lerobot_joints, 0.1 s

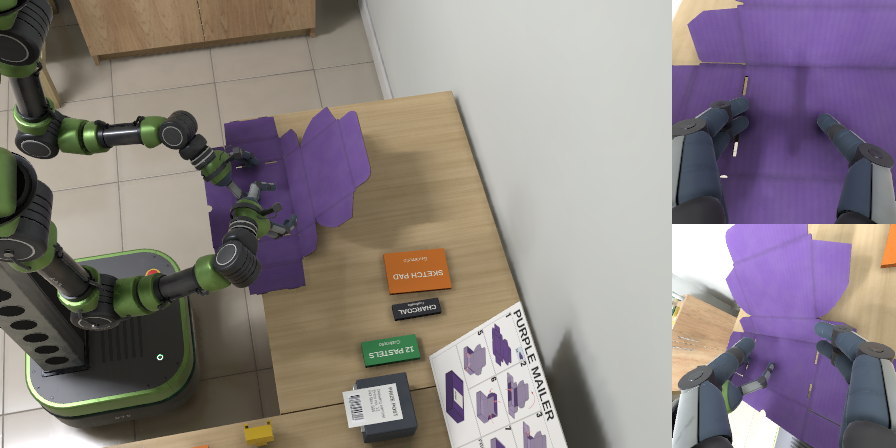R joints 6 1 120 77 -89 79, 545 -81 951, 59 54 -60, 33 -84 -44, 67, tips 0 -42 145, 12 41 147, -12 44 147. L joints -15 -16 122 31 -61 81, 498 87 802, 70 4 -71, -3 -100 -8, 76, tips 0 47 145, 12 -46 147, -12 -47 146. Torso joints 540. Base. Camera 475 -935 2434, 11 46 -88, 98 -19 2
{"right_j1.pos": 6.4, "right_j2.pos": 1.3, "right_j3.pos": 119.9, "right_j4.pos": 77.3, "right_j5.pos": -88.6, "right_j6.pos": 78.8, "right_grip.pos": 53, "right_thumb_x.pos": 0.0, "right_thumb_y.pos": -41.6, "right_thumb_z.pos": 145.4, "right_index_x.pos": 11.5, "right_index_y.pos": 41.0, "right_index_z.pos": 146.5, "right_middle_x.pos": -11.5, "right_middle_y.pos": 43.9, "right_middle_z.pos": 146.9, "left_j1.pos": -15.2, "left_j2.pos": -16.1, "left_j3.pos": 121.5, "left_j4.pos": 31.1, "left_j5.pos": -61.2, "left_j6.pos": 81.3, "left_grip.pos": 60, "left_thumb_x.pos": 0.0, "left_thumb_y.pos": 46.7, "left_thumb_z.pos": 145.3, "left_index_x.pos": 11.5, "left_index_y.pos": -45.9, "left_index_z.pos": 146.7, "left_middle_x.pos": -11.5, "left_middle_y.pos": -47.4, "left_middle_z.pos": 146.3, "t1.pos": 539.5, "forward.pos": 0.0, "left.pos": 0.0, "turn_left.pos": 0.0}

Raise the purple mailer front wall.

{"right_j1.pos": 3.3, "right_j2.pos": -7.5, "right_j3.pos": 128.1, "right_j4.pos": 66.0, "right_j5.pos": -90.1, "right_j6.pos": 84.8, "right_grip.pos": 46, "right_thumb_x.pos": 0.0, "right_thumb_y.pos": -36.6, "right_thumb_z.pos": 145.4, "right_index_x.pos": 11.5, "right_index_y.pos": 36.0, "right_index_z.pos": 146.5, "right_middle_x.pos": -11.5, "right_middle_y.pos": 38.9, "right_middle_z.pos": 146.9, "left_j1.pos": -13.4, "left_j2.pos": -9.6, "left_j3.pos": 119.0, "left_j4.pos": 31.1, "left_j5.pos": -74.3, "left_j6.pos": 90.7, "left_grip.pos": 62, "left_thumb_x.pos": 0.0, "left_thumb_y.pos": 50.5, "left_thumb_z.pos": 146.1, "left_index_x.pos": 11.5, "left_index_y.pos": -45.6, "left_index_z.pos": 147.0, "left_middle_x.pos": -11.5, "left_middle_y.pos": -45.4, "left_middle_z.pos": 147.1, "t1.pos": 538.6, "forward.pos": 0.1, "left.pos": 0.0, "turn_left.pos": 0.0}
